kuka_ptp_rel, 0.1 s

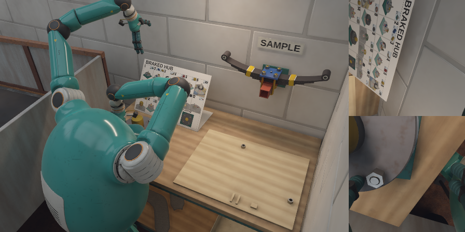R joints 117 5 -82 102 -79 74 71, 197 166 117, 1 -1 -100, -66 -75 0, 110, tips 0 -64 146, 12 62 147, -12 63 146. L joints 149 81 -118 88 -72 80 57, 518 356 438, 48 10 -87, 76 44 47, 126, tips 0 86 138, 12 -85 140, -12 -86 139. Torso joints 484. Base. Camera -316 -777 1010, 53 60 -61, 73 -68 -4

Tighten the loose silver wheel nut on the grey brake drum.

R: PTP_REL {A1 0.19, A2 -0.30, A3 0.12, A4 0.31, A5 -0.02, A6 -0.09, A7 0.65}
R: GRIP(110.6)
